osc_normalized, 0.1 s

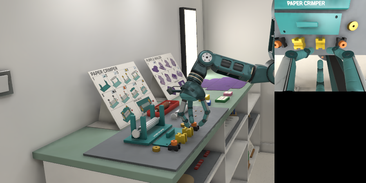R 414 -3 928, 0 0 -100, -84 -55 0, 41, tips 0 -29 152, 25 14 152, -25 14 152. Base. Camera 560 1089 1277, 6 -98 -19, -100 -4 -7

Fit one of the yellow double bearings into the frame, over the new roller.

[0.000, 0.000, 0.000, 0.000, 0.000, 0.000, 0.45, 0.000, 0.000, 0.000, 0.000, 0.000, 0.000, 0.000, 0.000, 0.000, 0.000, 0.000, 0.000]
